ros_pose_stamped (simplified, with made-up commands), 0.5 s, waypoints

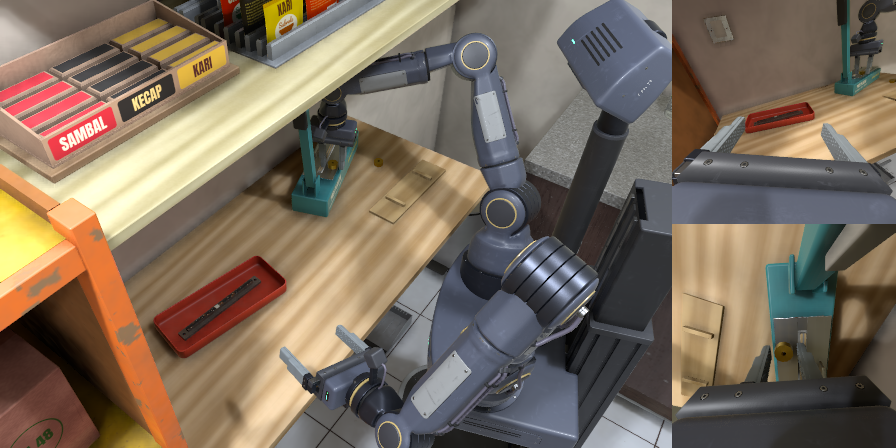R 498 -271 89, -1 0 -100, 100 4 -1, 36. L 365 295 153, 81 -58 -13, -59 -76 -27, 110. Base. Camera 176 830 998, 20 -69 -70, -96 -28 0
right_pose: {position: {x: 0.4983, y: -0.2711, z: 0.0890}, orientation: {x: -0.692, y: -0.722, z: 0.002, w: 0.002}}
right_gripper: {position: 0.0365}
left_pose: {position: {x: 0.3648, y: 0.2947, z: 0.1532}, orientation: {x: 0.677, y: -0.327, z: 0.649, w: 0.111}}
left_gripper: {position: 0.1100}
base: {forward: 0.0000, left: 0.0000, turn_left: 0.000}

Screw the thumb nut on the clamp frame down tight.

right_pose: {position: {x: 0.4984, y: -0.2711, z: 0.0892}, orientation: {x: -0.332, y: -0.943, z: 0.000, w: 0.001}}
right_gripper: {position: 0.0237}
left_pose: {position: {x: 0.3648, y: 0.2947, z: 0.1531}, orientation: {x: 0.677, y: -0.327, z: 0.650, w: 0.111}}
